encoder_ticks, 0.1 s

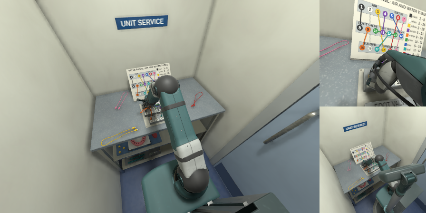R joints -3 45 101 -13 40, 711 69 44, 25 40 -88, 88 -46 4, 2, tips 17 35 106, 19 57 109, 6 45 63. Torso joints 639. Base. Head -19 47. Camera 13 147 741, 65 -22 -73, -32 -95 0
2012,2556,3200,1899,2502,2,17,35,106,19,57,109,6,45,63,639,0,0,2048,1835,2583

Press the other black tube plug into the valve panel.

2011,2571,3196,1893,2502,0,21,56,92,23,35,93,6,45,63,638,0,0,2048,1835,2583
